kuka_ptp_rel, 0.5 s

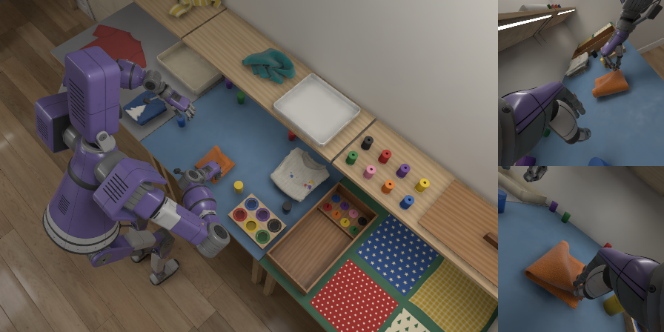R joints 53 54 -76 127 -8 -67 81, 403 -140 771, 17 2 -99, 98 9 17, 0, tips 15 38 126, 23 52 126, 4 51 127, -13 47 122. L joints 92 58 -86 108 86 -36 -23, 480 126 865, 8 -8 -99, -42 90 -11, 29, tips 15 -25 124, 21 -69 125, 4 -69 125, -13 -69 122. Torso joints 430. Base. Camera -50 -808 2353, 33 33 -88, 71 -70 1

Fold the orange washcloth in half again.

R: PTP_REL {A1 -0.99, A2 -0.08, A3 -0.25, A4 -0.51, A5 -2.16, A6 0.46, A7 0.82}
L: GRIP(29.5)
